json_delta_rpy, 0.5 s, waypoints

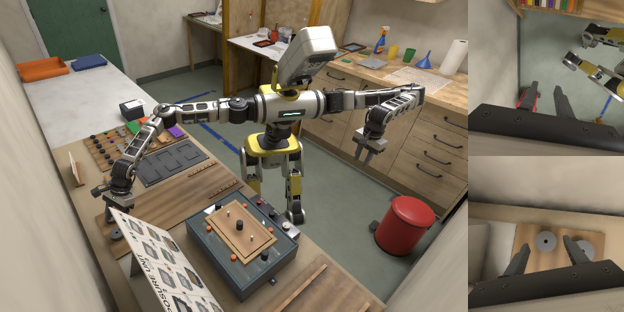R 359 -733 78, 35 -31 -88, -67 -74 0, 66. L 323 232 203, 0 -1 -100, -93 -37 0, 32. Base. Camera 1025 -426 888, -76 15 -64, 19 98 1

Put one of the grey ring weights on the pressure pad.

{"right": {"position": {"x": 9.1, "y": -3.6, "z": -43.0}}}
